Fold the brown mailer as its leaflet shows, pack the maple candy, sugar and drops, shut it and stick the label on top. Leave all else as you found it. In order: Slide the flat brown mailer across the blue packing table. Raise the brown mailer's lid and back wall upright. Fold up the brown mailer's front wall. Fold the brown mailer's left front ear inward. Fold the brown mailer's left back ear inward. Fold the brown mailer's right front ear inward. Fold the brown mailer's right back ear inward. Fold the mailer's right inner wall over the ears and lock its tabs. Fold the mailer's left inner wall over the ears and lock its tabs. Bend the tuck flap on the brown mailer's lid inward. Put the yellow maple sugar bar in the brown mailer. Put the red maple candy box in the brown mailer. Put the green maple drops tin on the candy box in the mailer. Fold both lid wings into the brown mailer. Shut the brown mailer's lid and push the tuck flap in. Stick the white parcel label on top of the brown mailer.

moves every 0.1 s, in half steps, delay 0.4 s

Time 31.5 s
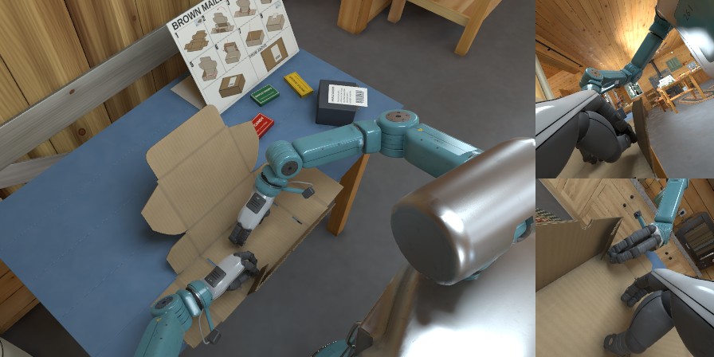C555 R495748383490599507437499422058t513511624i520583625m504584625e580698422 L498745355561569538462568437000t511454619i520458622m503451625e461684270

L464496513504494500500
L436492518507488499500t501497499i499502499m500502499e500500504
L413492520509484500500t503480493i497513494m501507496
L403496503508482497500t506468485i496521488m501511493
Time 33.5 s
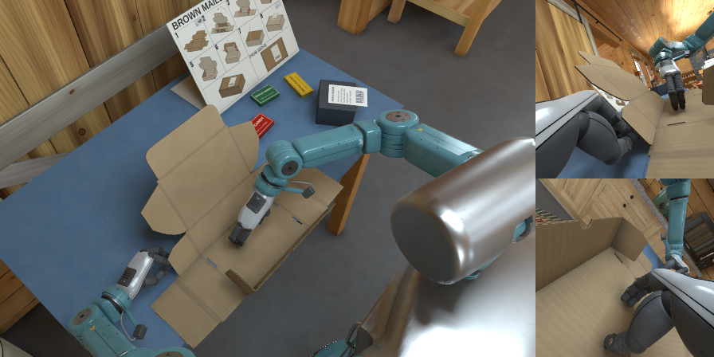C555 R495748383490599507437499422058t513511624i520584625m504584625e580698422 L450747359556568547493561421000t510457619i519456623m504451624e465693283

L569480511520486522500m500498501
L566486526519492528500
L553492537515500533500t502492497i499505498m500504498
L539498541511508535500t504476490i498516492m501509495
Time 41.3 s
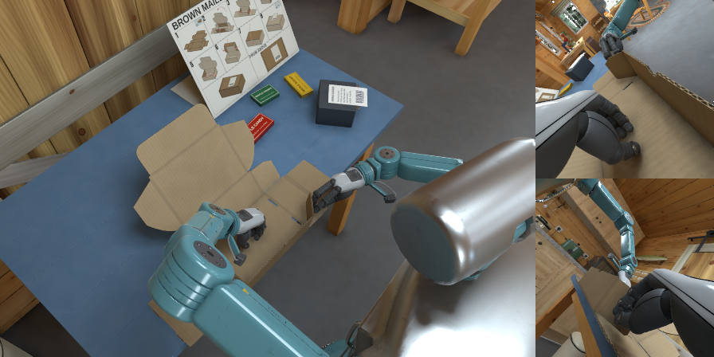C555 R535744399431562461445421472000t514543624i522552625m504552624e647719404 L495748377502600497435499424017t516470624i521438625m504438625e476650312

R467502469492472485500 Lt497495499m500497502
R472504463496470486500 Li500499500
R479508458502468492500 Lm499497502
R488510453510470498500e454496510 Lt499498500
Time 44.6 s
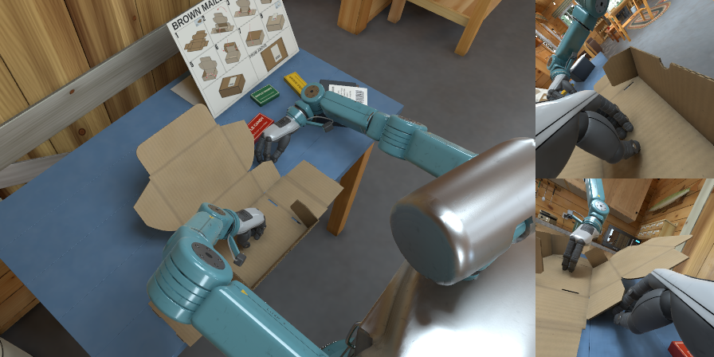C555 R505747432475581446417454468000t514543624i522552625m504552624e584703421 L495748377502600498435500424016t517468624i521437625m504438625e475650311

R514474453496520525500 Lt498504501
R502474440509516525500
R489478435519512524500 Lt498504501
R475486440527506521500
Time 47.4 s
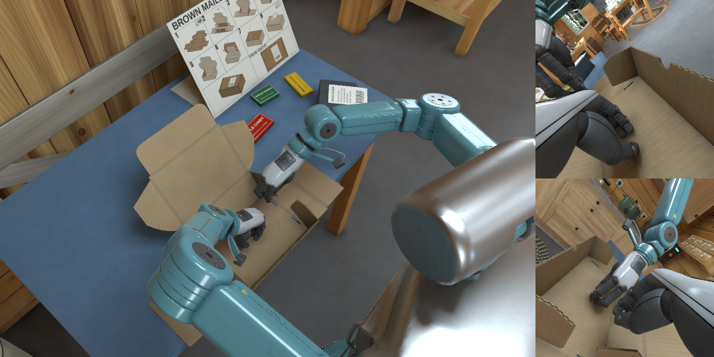C555 R506728397478597498426481435000t514543624i522552625m504552624e602692431 L495748377502600498435500424014t515469624i521442624m504438625e475650311

Lt500500501i500496501
R499500502
hold
R505502503495502502500t501500500i499500500m500502501 L504516497m500498501
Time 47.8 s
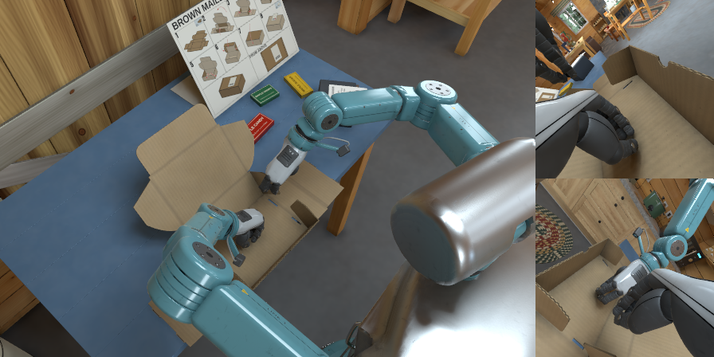C555 R509720397484598513433499426000t514543624i522552625m504552624e598685433 L495749376502600497435499424007t515465623i521444624m504442624e475650312

R520502504486504509500t500488501i501511502m500512502 L502508496503500499500t500502501i500497501m500496501
R536502505477508513500t500474501i500523501m500521501 L503500495507502499500t500505501i501495501m500495501
R546502504471510516500t500470500i500530500m500522500 L503488495509502500500t500507501i501494501m500495501e481500472
R549502501468510517500i499521499m500517500 L499476493511502501500
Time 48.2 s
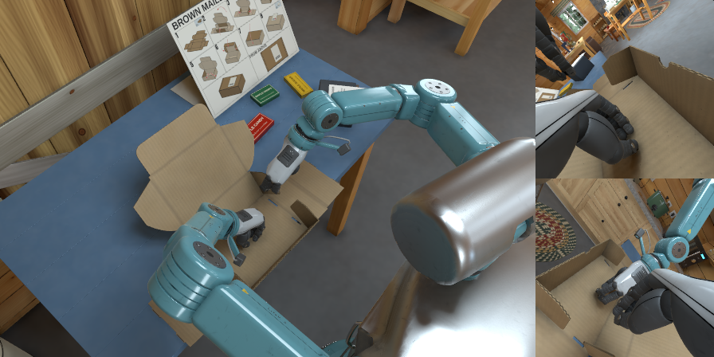C555 R510720397485598514433500425000t514543624i522552625m504552624e597685433 L495748377502600497435499424010t515466623i521441624m504441624e476650312

R551502502468510517500m500511500 L498466495511502501500i500498500
R551504502468510517500t501496500 L499464493512502504500t500501500
R551504502468510517500t501499500i499500499 L499464488512502504500
R550506504470510518500 L498466483513502505500
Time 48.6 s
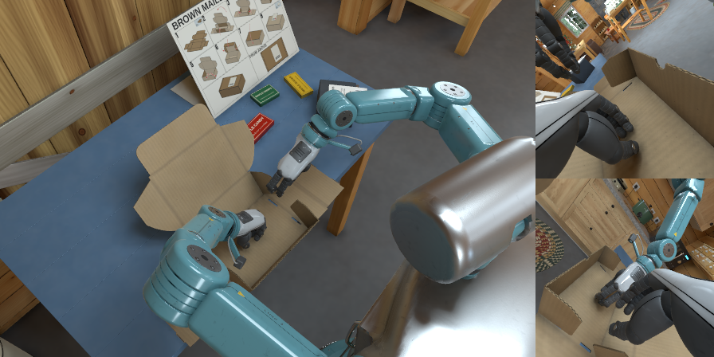C555 R516720398477597501430484430034t514522625i523572627m504571626e610688433 L495748376502600500434501425018t515469624i521437625m504436625e474650309

R549510506472510519500 L499470477512500507500
R548516507474510523500 L498474474511500508500
R549524510479510527500 L499474472511502508500
R545530513482510529500 L499476472511502508500
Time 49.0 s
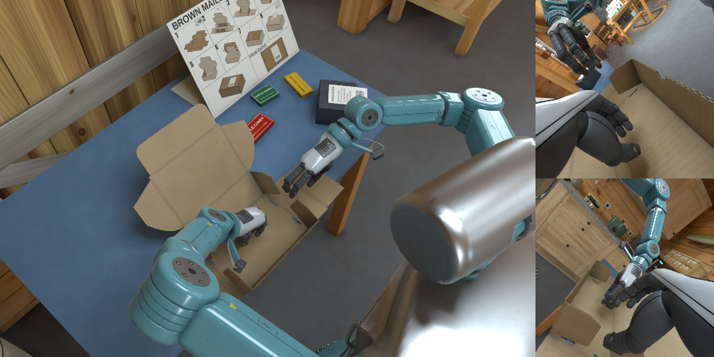C555 R526720397464591481429460442055t515511624i522582626m504582626e629690431 L495740375499600509433506426022t515472624i521435625m504435625e471645302

R538532513486510527500 L499478472511500508500
R536530510488510527500 L500480475510500507500
R537530511487510529500e540562442 L500480475510500507500
R543534513486512531500e539584421 L499478472511502508500
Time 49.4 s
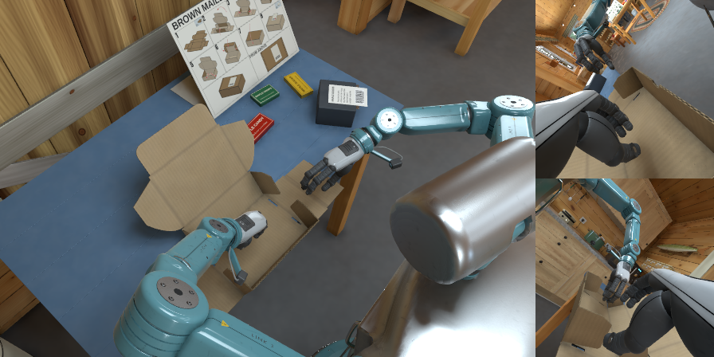C555 R536722398448579468434439456055t515512624i521582625m504582626e646689425 L494734370494598518432509427022t515472624i521435625m504435625e469641293

R546538515484512530500e531588410 L499478468511502510500
R544536514486512531500e519580413 L497478467511500510500
R543534513487512529500e507572418 L498484465508498511500
R539534512487510529500e494564425 L498490465506498510500e499494459
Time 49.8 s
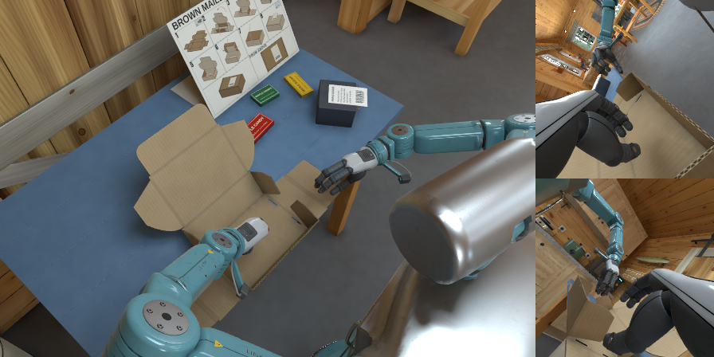C555 R543728401431563466445423468055t515512624i521582625m504582626e655697416 L494729365488596526432511428022t515472624i521435625m504435625e468637285

R538534509487510529500e483562430 L496496464505498512500e496504457
R538538509486510531500e473562431 L495504459501496514500e492512455
R538550509486510531500e456566434 L496510457499496515500e492516460
R537564508488508532500e434568440 L496512460497496514500e495516463
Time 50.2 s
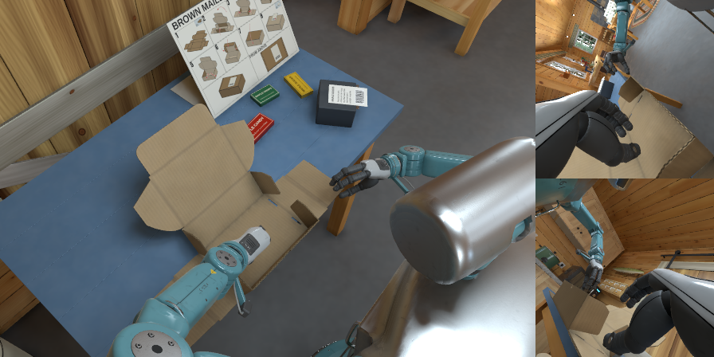C555 R552734405415542467462409481055t515512624i521582625m504582626e660714398 L493724358481592533431511429022t515472624i521435625m504435625e467635275

R529578504489508530500e413564454 L496514469496496512500e493518474
R522586500491506529500e398556475 L495516479498498508500e492518485
R514584499493504526500e389544500 L492518489499498506500
R495572504495504518500e392528525 L492520498
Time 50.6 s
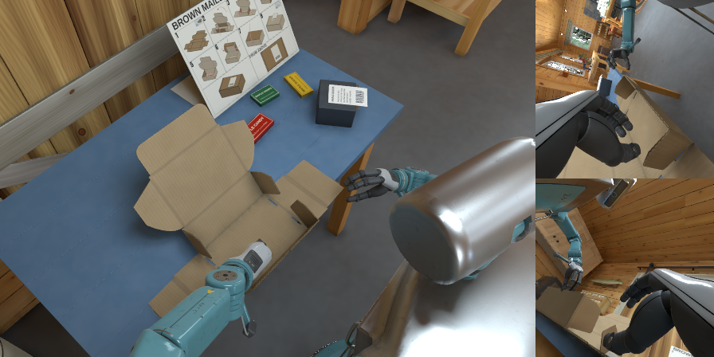C555 R560741407406519471482402493055t515512624i521582625m504582626e655727383 L492724349471589534432506427022t515472624i521435625m504435625e466637266

R477560510494502511500e397510550 L494518503
R459538517496502503500e414500547 L493518505e491524500
R444518525498504495500e439498529 L492520507e491528500
R440506525501504489500e462496516 L493518505e493524501
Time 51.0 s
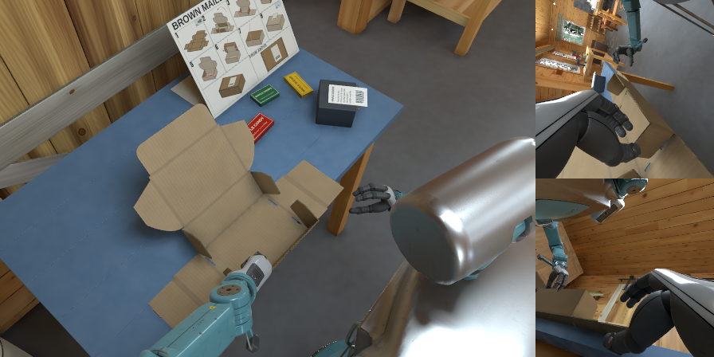C555 R566758408403496477504400500055t515512624i521582625m504582626e635739377 L491728344464588532433500425022t515472624i521435625m504435625e465640261

R445504523499504488500e473496513 L495514506e493520501
R464504517e484496509 L495508504
R483502507e494500503
Re501500498 L500502500
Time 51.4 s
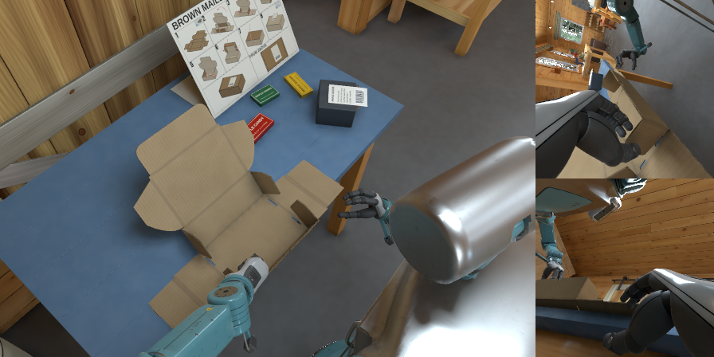C555 R559766412402492480508400503055t515512624i521582625m504582626e617740385 L489732345464588532434500425022t515472624i521435625m504435625e463645262

hold
hold
hold
hold
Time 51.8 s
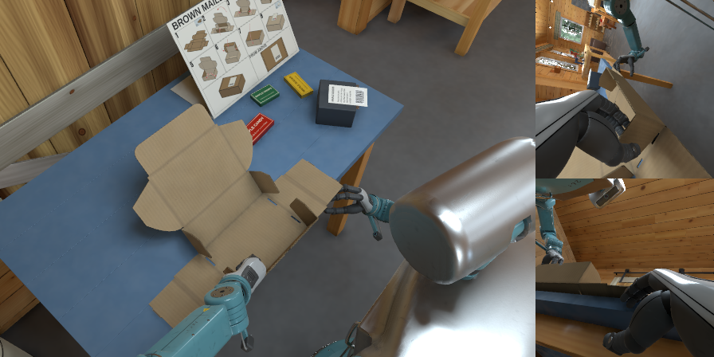C555 R551767415402497482503400503055t515512624i521582625m504582626e613739387 L488734346464588532434500425022t515472624i521435625m504435625e462648262

L501498498
R501502498
hold
R500500500
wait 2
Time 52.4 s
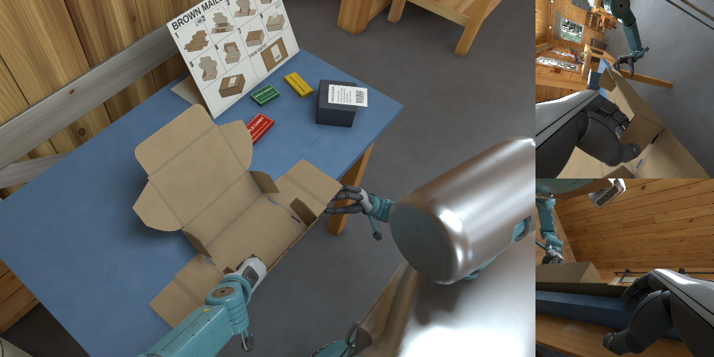C555 R551767415402497482503400503055t515512624i521582625m504582626e613739386 L489734346464588532434500425022t515472624i521435625m504435625e462648262

Le496522486
Le495540475
Le494550472
Le495552470
Le498554474
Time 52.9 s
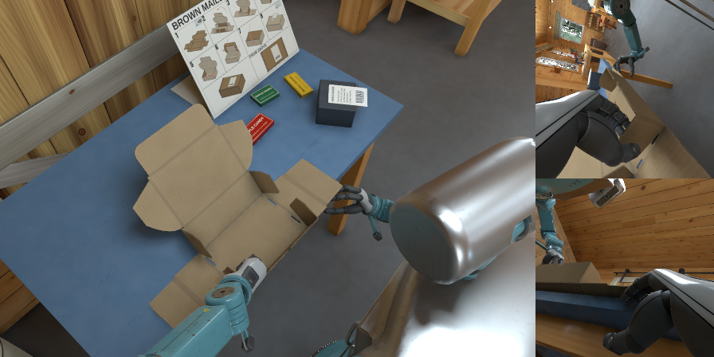C555 R551767415402497482503400503055t515512624i521582625m504582626e613739387 L489733346464588532434500425022t515472624i521435625m504435625e462648262

Le500554475
Le501556476
Le504560475
Le506554480
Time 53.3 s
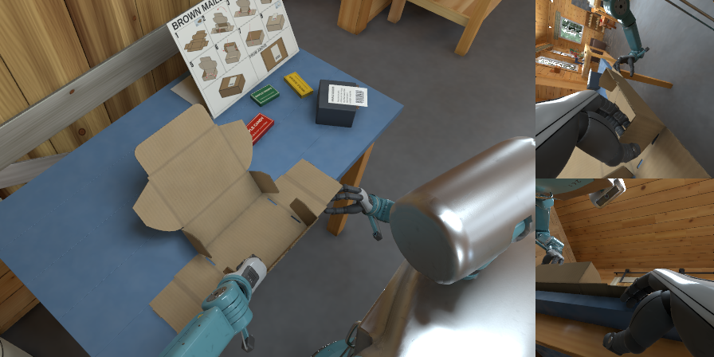C555 R551767415402497482503400503055t515512624i521582625m504582626e612739387 L489734346464588532434500425022t515472624i521435625m504435625e461657256

Le508554481
Le509556482
Le512556486
Le513556489
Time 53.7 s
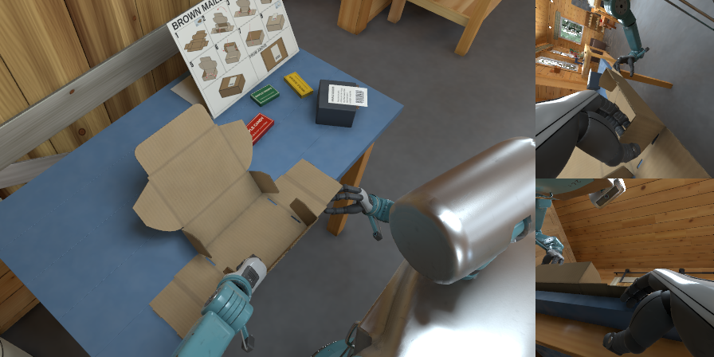C555 R551767415402497482503400503055t515512624i521582625m504582626e613739387 L489734346464588532434500425022t515472624i521435625m504435625e461669251

Le515556490
Le517556493
Le521558495
Le524560497
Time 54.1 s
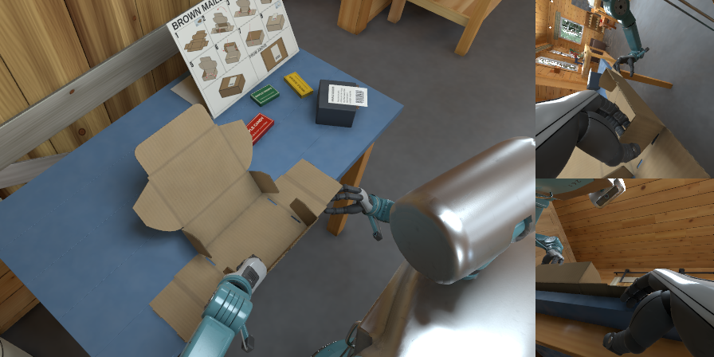C555 R551767415402497482503400503055t515512624i521582625m504582626e612739387 L489734346464588532434500425022t515472624i521435625m504435625e463680248

Le528562499
Le530566502
Le535570507
Le541572512
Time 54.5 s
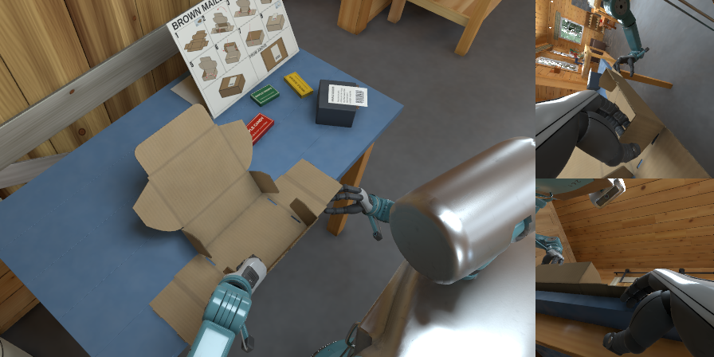C555 R551767415402497482503400503055t515512624i521582625m504582626e613739387 L489734346464588532434500425022t515472624i521435625m504435625e467692246

Le538560513
hold
hold
hold
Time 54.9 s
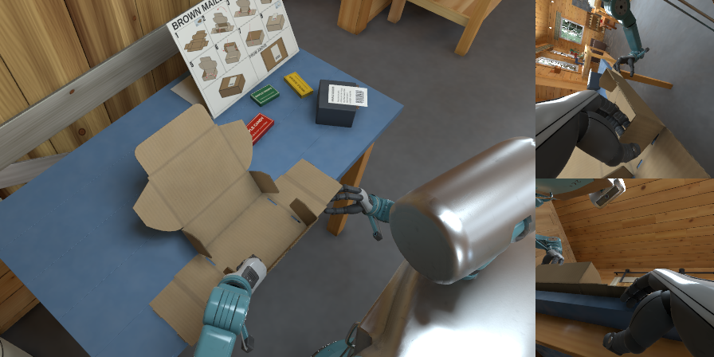C555 R551767415402497482503400503055t515512624i521582625m504582626e613739387 L489734346464588532433500425022t515472624i521435625m504435625e473706246

L502500505t500499500m500501500
L500502509t500495500i500504500m500505500
L493506514491500491500
L484508517482504479500t500495500i500505500m500505500
L481510519477506474500t500496500i500505500m500505500
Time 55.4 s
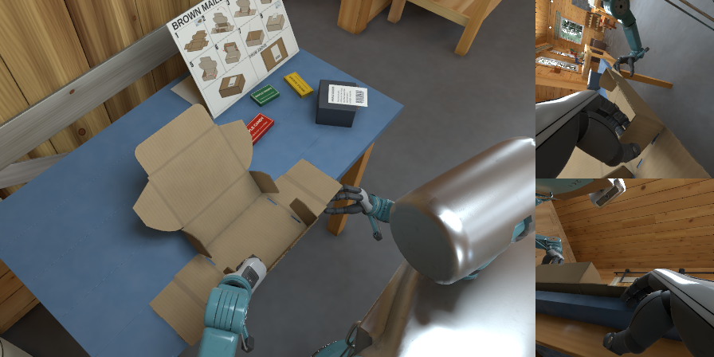C555 R551767415402497482503400503055t515512624i521582625m504582626e612739387 L489734346464588532434500425022t515472624i521435625m504435625e478714248

L481512519477506474500t500496500i500505500m500505500
L484518518476506476500t500496500i500505500m500505500
L484524517476506476500t500496500i500505500m500505500
L492518511485504485500t500496500i500505500m500505500
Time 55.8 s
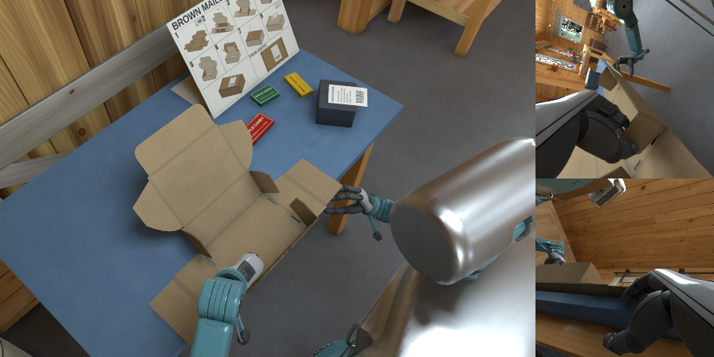C555 R551767415402497482503400503055t515512624i521582625m504582626e612739387 L487735348471592527433500426013t515467624i521439625m504440625e476713253

Lt500495500i500505500
Lt500494498i499504499m500502499
L498500499t502482493i499510495m500505497
Lt503472486i498517491m500509494
